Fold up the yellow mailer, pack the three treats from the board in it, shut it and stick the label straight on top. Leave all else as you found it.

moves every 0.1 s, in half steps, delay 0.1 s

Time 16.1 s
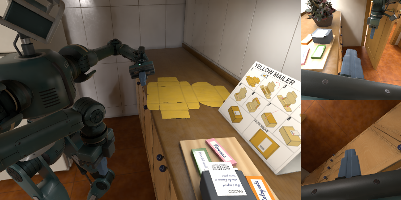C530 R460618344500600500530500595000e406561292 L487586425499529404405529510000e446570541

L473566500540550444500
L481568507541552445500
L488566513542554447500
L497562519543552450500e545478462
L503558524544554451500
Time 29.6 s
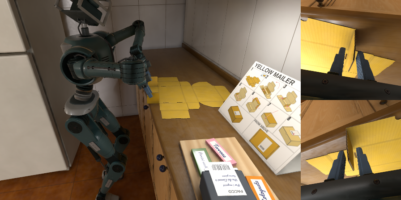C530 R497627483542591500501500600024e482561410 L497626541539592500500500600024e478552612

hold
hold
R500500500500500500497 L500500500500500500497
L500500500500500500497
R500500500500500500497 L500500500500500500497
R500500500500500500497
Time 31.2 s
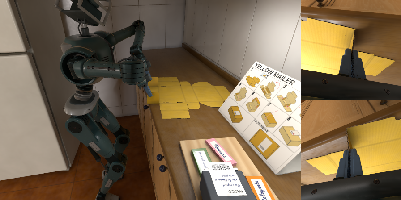C530 R497627483542591500500500600002e482561410 L497626541539592500500500600002e478552612

hold
R500500500500500500497 L500500500500500500506
hold
hold
R503498500500500506506 L503498500499500507500
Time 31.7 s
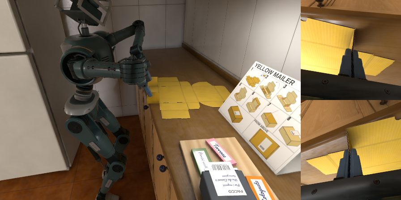C530 R497627483542591500500500600002e482561410 L497626541539592500500499600002e478552612

R508494500501500517500 L508494500500500518500
R516490501500500533500 L517490499502500531500
R524486500501500544500 L524488500501500544500
R533486500502500555500 L531488498500500554500
R535488500502500561500 L535490500500500562500
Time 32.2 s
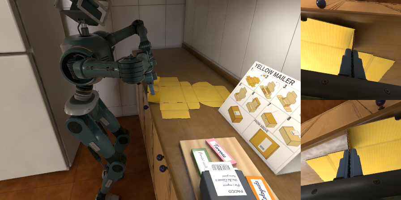C530 R502624483510599500500500600002e482560410 L502623541507600501500499600002e478552611

R537492501502500564500 L538494499501500565500
R540496501503500565500 L538498499501500565500
R540502501502500561500 L538506499500500559500
R541510499500500554500 L540512498501500550500
R540518501501500541500 L538520499500500535500
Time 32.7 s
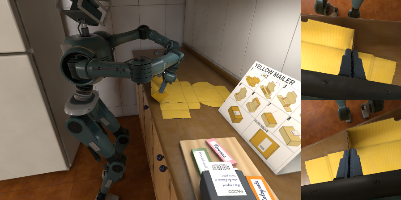C530 R513622483453588500499500600002e491567425 L512621541451587500500500600002e489561596

R540524501500502524500 L538528499501500520500
R538532499500502508506 L538534499502500507506
R535538500 L535540500
R530538500500502497506 L528540501500500497506
R521534500 L520536502
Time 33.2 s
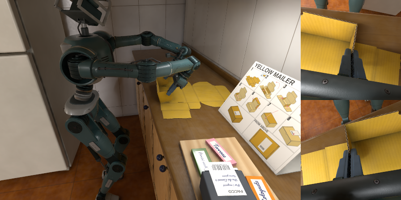C530 R522627483441581500500500600003e494572438 L522626540441581500500500600003e493568583

R511528502 L510528501
hold
L499514501
R500510500500500497500
hold
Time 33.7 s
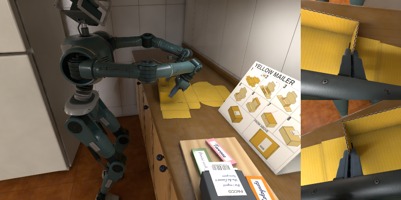C530 R523629483441581500500499600002e495574440 L523629540442581500500501600002e494569582

hold
R500510500500500497523 L499510501501500499523
hold
R499506499
hold
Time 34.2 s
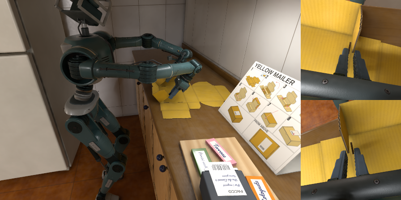C530 R523631483442581500500499600020e494574440 L523630541442581500500501600016e494570582

hold
hold
R507500498498500496500 L504500501501500496500
R534496493499500483500 L533496505501500484500
R563494484500500470491 L563494514500500470491e497472497
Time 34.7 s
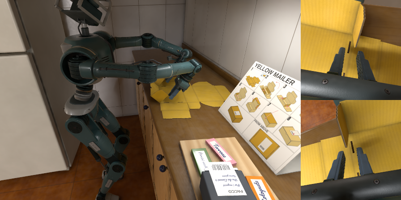C530 R526630482447585500500500600025e494573439 L526629541447585500500500600025e494569582

R577500462498502460500 L578502535499500459500e495470517
R582510442498502455484 L584510556500500455487e491480537
R578516431500500455500 L582516568499498456500
R578518428499500456492 L580518569499500456492
R570524431498500460500 L571524564499500459500
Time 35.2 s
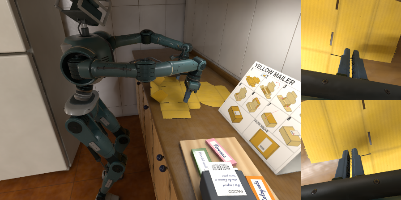C530 R548633467484599500500500600000e492569430 L548632556484599500500500600000e491564591

R557526446498500466500 L559526553498500466500
R534532468499500480500e490506481 L534532531499500480500
R512534489501500493500 L513534509501500493500
R501522499 L501524501
R500508500
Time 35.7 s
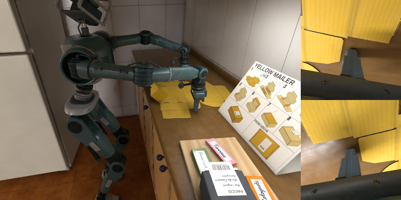C530 R556640460500600500500500600000e491571425 L556640564500600500500500600000e490567595

hold
hold
R502500507 L501500490
R505500515 L502500483
R504500517 L502500480
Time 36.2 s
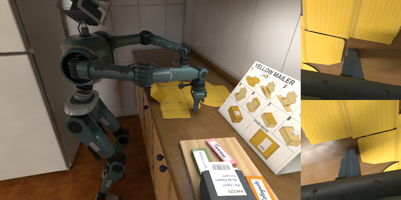C530 R557641461500600500500500600000e491572427 L556640562500600500500500600000e490567594

R501500514 L501500484
R500500508 L499500489
L500500492
hold
hold
R499494507501498499500 L500494492497500500500
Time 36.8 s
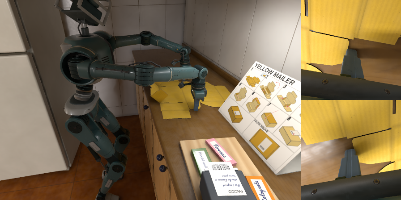C530 R557641462500600499501501600000e492572428 L556640561500600501500499600000e491567593

R500486506 L501486490
R499478507503498500500 L499476489
R499472510 L501472487
R499470516 L501470484
R499472516 L499472483
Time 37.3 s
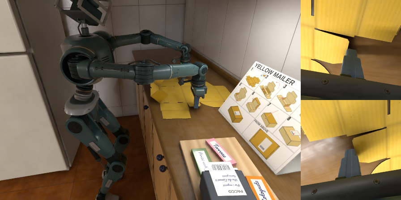C530 R557636463500600499500501600000e491570427 L556635560500600501500499600000e491565593

R500496503 L498494496
R501522490 L499520510
R501536487 L501536514
R501536493 L500536508500498500500
R499522501 L501524499
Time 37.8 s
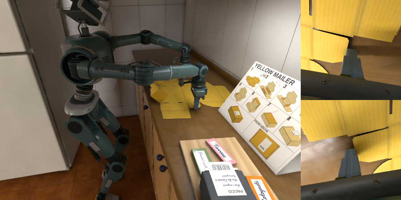C530 R557639462500600500499500600000e491570427 L556638561500600500500500600000e490566593

R500506508 L500506492
R500494508 L500494492
R499486507 L500486492
R499476513506500500500 L499476489493500499500
R500466518514500499500 L499466483484502499500
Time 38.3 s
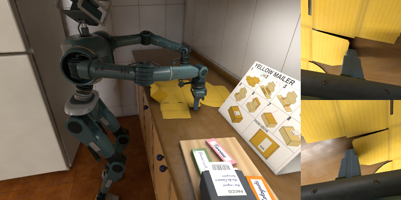C530 R557638463500600501500499600000e491571427 L556637559500600499499501600000e490566593

R500462527527498500500 L500462473473502500500
R500464535538498499500 L499464462462500501500
R500470548545498500500 L499470450455500500500
R500476559545498500500 L498478442455502500500
R502482555538500499500 L500484443462500501500
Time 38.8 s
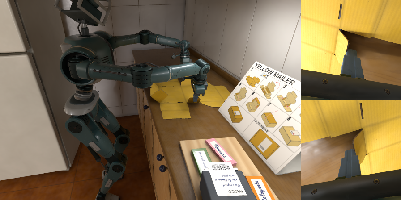C530 R557629473499594534499466594000e489573422 L556628549500594466500534594000e488568600

R502486555531500498500 L500486443469500502500
R500496559521500500500 L500496441479500500500
R500506562513500501500 L501506439487500499500e512506478
R500520559e511510529 L500522441
R500534551503500500500e509512529 L500532449
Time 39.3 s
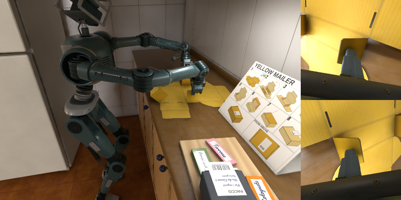C530 R556629487499587550499450587000e490577425 L557628535500587451499549587000e489572597

R502538537 L499540462
R501540523 L502538477
R502530513 L499530489
R500520506 L501520496
hold
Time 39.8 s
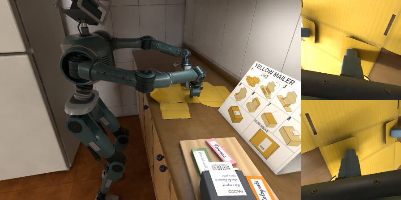C530 R557638495499586550499450586000e492581431 L557637527500587450499550587000e491576590

R499500499499500499515 L501502501500500500515
R498474487494500500500 L501474514506500500500
R497444468486500501529 L500442533514500502530
R498422458470500500500 L499422543529500507500
R498424455456500501519 L492424544543502515519
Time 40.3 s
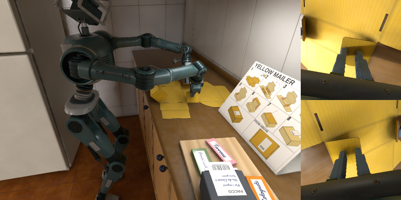C530 R556627489500592540499460592028e492573429 L557627533498592460498540592028e491568590

R499440459450500501500 L471440541549504517500
R500460465450500501500 L451458537549504517500
R500488479462500501500 L462486525540504515500
R501512490473500500496 L485512511528504511496
R503546497486500501500 L496538499516502506500
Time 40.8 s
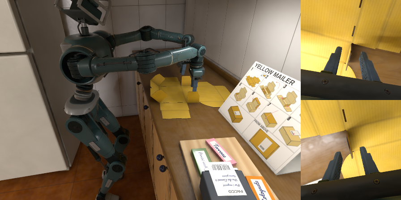C530 R556619482500600504499496600038e494562437 L549618541485599496498504600038e493558583

R502564504494500500494 L496550496
R499550507492502500500 L496540496
R499524510487502499500 L497520497
R500508508490500499500
R500502503
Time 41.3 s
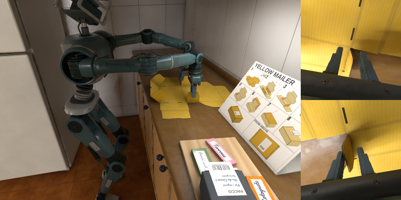C530 R556630483500600494500506600028e495566444 L548627540483599500499500600034e494562579

hold
hold
R500500503492500500488 L500500500
R500500506486500501472
R500500506489500501500
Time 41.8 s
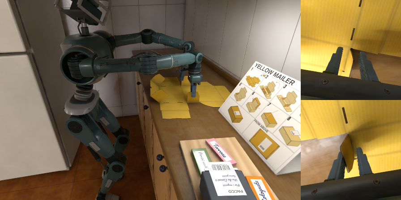C530 R556630483500599489499511599019e495566445 L548627540483599500499500600034e494562579

hold
hold
R499500499500500497500
R496498499501500490500
R492496500499500480500
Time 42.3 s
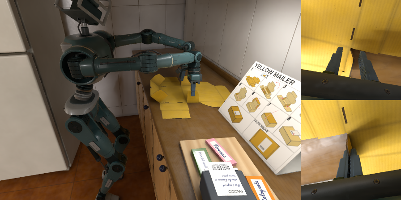C530 R556629484503599486500514599002e495565446 L548627540483599500499500600034e494562579

R487494499498500469500e487470440
R484494499499500459500e481460434
R479496500500500452500e478466435
R476498500499500448500
R473502500500498446500
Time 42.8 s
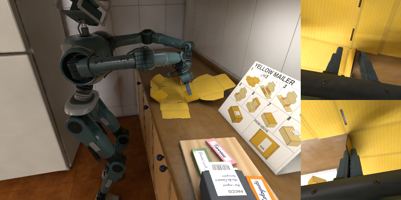C530 R552627484542590486506513599002e491556430 L548626540483599500499500600034e494563579

R473504500499498448500 L500502500500500500492
R476508500499500453500
R480510501499500462500 L500500500500500500486
R489510501500500479500
R494508500 L501500499500500500482
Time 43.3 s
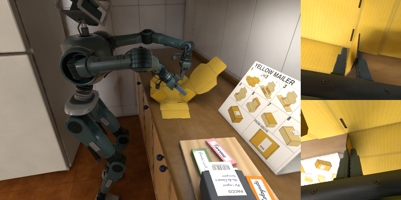C530 R546627484574566487510509599002e489556426 L548627540483599500499500600018e494563579

hold
hold
R500508500
hold
hold
R500508500499500501526
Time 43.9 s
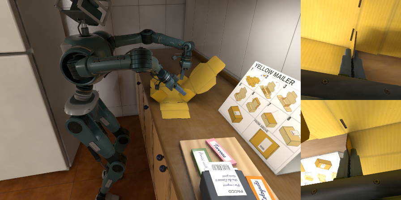C530 R546627484574566487510509599002e489556425 L548627540483599501499499600002e494563579

hold
hold
hold
L501502501499500499500
L501502501
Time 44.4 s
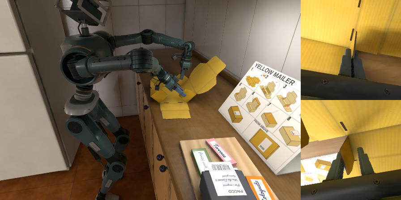C530 R546628484574566487510509599028e489557426 L548627540482598500500499600002e494563579

R482500500503498508503 L500502500500500494500
R447498496508494521500 L497502500499500486500
R423496493511490529503 L492504500500500476500
R417498493513488530500 L487506499500498465500
R423506496511490526500 L483508501499498456500e475464569
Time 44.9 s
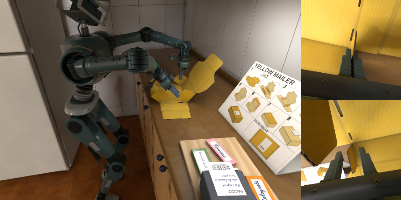C530 R531627482561580496502503600034e484554416 L546627540499600501499499600002e491559589

R435516498507494519500 L482510502499500453500e472462561
R443524500503498511500 L480512501500500452500
R450530501 L480514501500500452500
R466534502 L482514500499502456500
R483536501 L484512499500502465500
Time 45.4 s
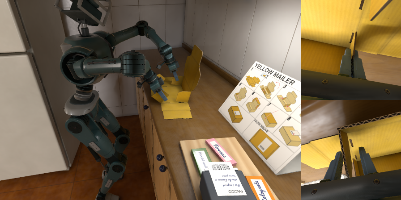C530 R517633482553585501499500600034e483557412 L541629540543590500499500600002e484551602

R497530500 L491510498500500476500
hold
R500504500
hold
R500500500 L500502500
